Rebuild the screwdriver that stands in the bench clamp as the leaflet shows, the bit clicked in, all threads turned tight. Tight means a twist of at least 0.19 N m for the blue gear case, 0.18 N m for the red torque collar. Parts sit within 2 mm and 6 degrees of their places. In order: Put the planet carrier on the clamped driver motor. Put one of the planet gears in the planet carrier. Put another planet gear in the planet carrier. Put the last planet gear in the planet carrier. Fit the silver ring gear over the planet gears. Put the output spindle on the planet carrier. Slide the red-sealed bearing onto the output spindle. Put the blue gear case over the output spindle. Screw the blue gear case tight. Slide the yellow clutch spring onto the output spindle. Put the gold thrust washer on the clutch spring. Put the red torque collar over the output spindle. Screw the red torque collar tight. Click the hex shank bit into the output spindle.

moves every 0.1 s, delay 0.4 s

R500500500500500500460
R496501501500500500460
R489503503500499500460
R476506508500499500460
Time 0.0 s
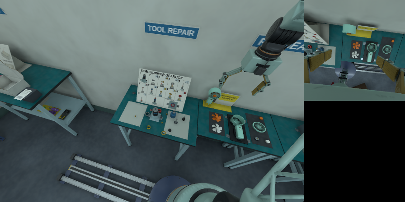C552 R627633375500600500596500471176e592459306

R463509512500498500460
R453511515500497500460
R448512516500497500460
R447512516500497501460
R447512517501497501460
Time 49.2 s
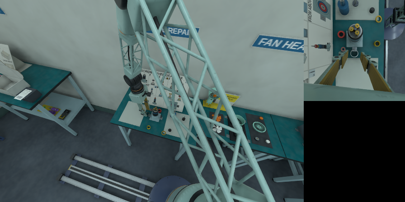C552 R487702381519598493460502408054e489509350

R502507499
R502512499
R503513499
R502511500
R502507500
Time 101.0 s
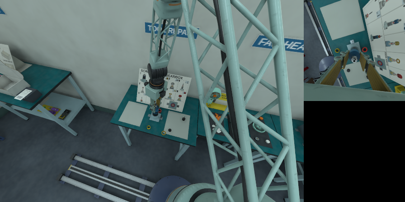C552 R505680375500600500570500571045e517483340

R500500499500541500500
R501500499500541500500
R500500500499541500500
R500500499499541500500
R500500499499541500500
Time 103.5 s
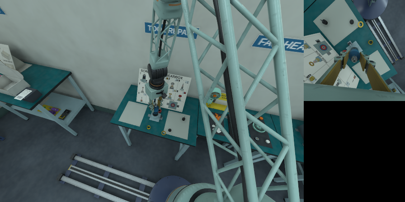C552 R505680375500600500413500451045e517483340

hold
hold
R500500500500497500500
R500500500500483500500
R500500500500468500500
R500500500500460500500
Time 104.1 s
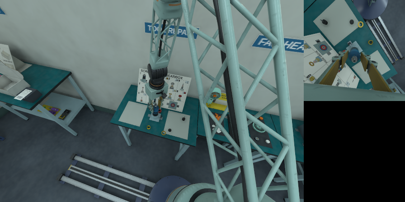C552 R505680375500600500413500451055e517483340

R500500500500459500500
R500500500500459500500
R500500500500459500500
R500500500500458500500
R500500500500459500500
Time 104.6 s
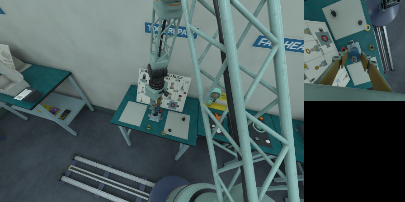C552 R505680375500600500443500418055e517483340

R500500500500459500500
R500500500500459500500
R500500500500458500500
R500500500500459500500
R500500500500459500500
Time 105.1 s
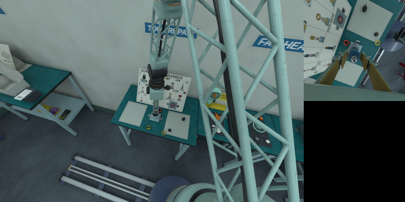C552 R505680375500600500514500401055e517483340

R500500500500459500500
R500500500500459500500
R500500500500459500500
R500500500500459500500
R500500500500459500500
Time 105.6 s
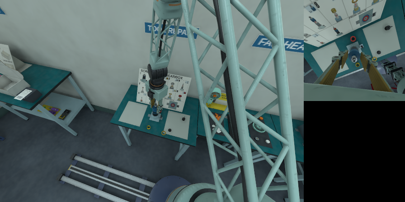C552 R505680375500600500573500431055e517483340

R500500500500459500500
R500500500500458500500
R500500500500458500500
R500500500500459499500
R500500500500459499500
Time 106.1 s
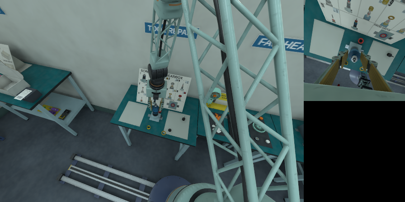C552 R505680375500600500600500499055e517483340

R500500500500459500500
R500500501500459500500
R500500501500459500500
R500500500500459500500
R501500500500459500500
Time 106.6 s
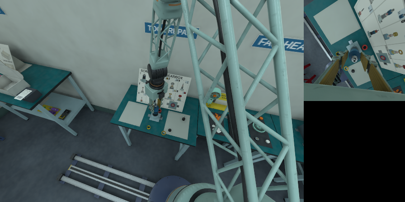C552 R505680375500600500569500573055e517483340

R500500500500459500500
R500500500500459500500
R500500500500459500500
R500500500500459500500
R500500500500459500500
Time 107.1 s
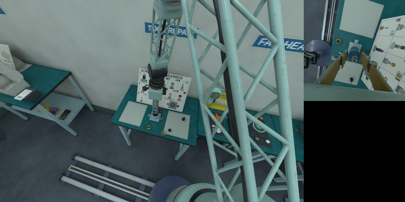C552 R506680375500600500508500600055e517484340

R500500500500459500500
R500500500500459500500
R500500500500459500500
R500500500500459500500
R500500500500461500500
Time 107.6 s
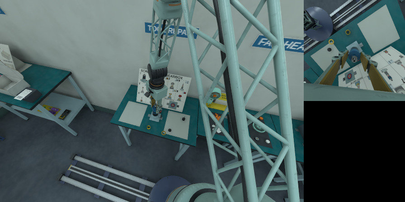C552 R505680375500600500439500579055e517484340

R500500500500475500500
hold
hold
R500500500500501500487
hold
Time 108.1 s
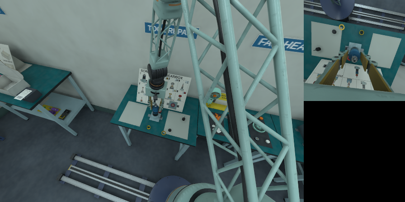C552 R505680375500600500401500517055e517484340

hold
hold
hold
hold
R500500500500503500494
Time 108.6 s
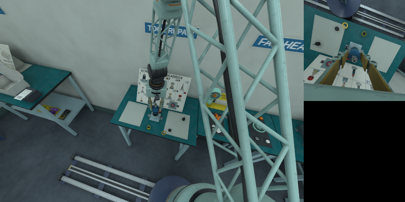C552 R505680375500600500400500509048e517483340

R500500500500517500500
R500500500500532500500
R500500500500541500500
R500500500500543500500
R500500500500543500500
R500500500500542500500
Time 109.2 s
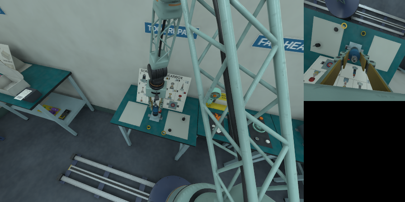C552 R505680375500600500402500518045e517484340

R500500500500542500500
R500500500500543500500
R500500500500543500500
R500500500500543500500
R500500500500542500500
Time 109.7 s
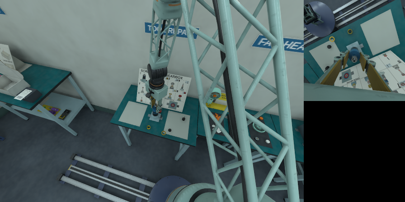C552 R505680375500600500447500585045e517484340

R500500500500542500500
R500500500500543500500
R500500500500543500500
R500500500500543500500
R500500500500542500500
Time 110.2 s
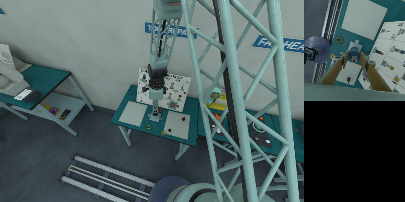C552 R505680375500600500522500598045e517484340

R500500500500542500500
R500500500500543500500
R500500500500543500500
R500500500500543500500
R500500500500542500500
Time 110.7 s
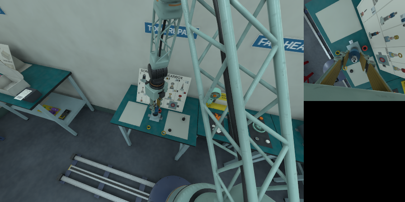C552 R505680375500600500579500561045e517484340

R500500500500542500500
R500500500500543500500
R500500500500543500500
R500500500500543500500
R500500500500542500500
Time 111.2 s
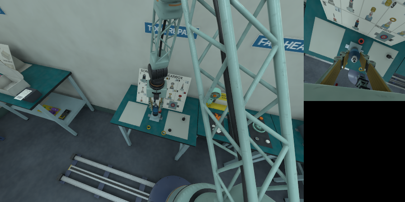C552 R505680375500600500599500489045e517484340

R500500500500542500500
R500500500500543500500
R500500500500544500500
R500500500500544500500
R500500500500543500500
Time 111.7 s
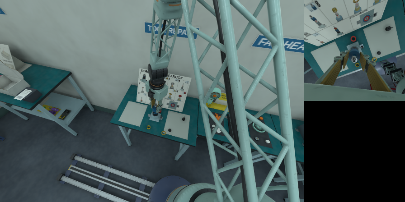C552 R505680375500600500563500423045e517484340

R500500499502544501500
R500500500499544500500
R500500500498542500506
R500500500500527500504
R500500500502511501500
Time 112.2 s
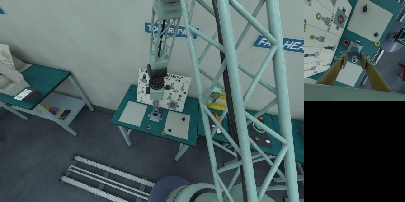C552 R506680375500600501493501400045e517484340

R500500500
hold
hold
hold
R500500500500501499511
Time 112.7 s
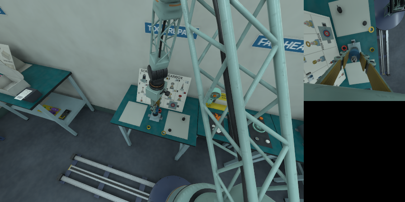C552 R505680375500600501443501418045e517483340

hold
hold
R500500500500500500500
hold
hold
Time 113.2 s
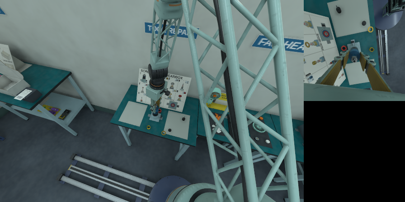C552 R505680375500600500442500419045e517484340

hold
hold
R500500500500500500477
hold
hold
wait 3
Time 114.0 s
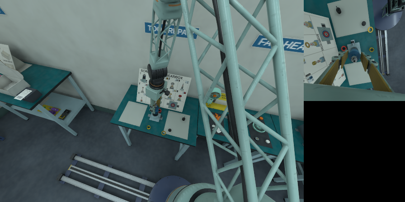C552 R505680375500600500442500419056e517484340

R500500500500506500500
R500500500500516500500
R500500500500526500500
R500500500500529500500
R500500500500523500500
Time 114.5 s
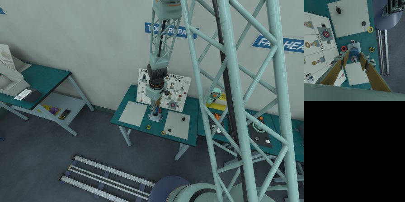C552 R505680375500600500441500419045e517484340

R500500500500512500500
hold
hold
R500500500500503500512
hold
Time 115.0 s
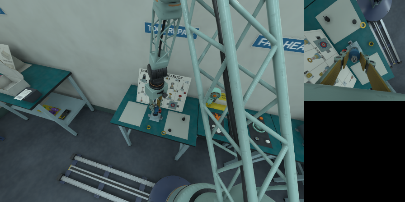C552 R505680375500600500417500444045e517484340

hold
hold
hold
hold
R500491500
R500481500
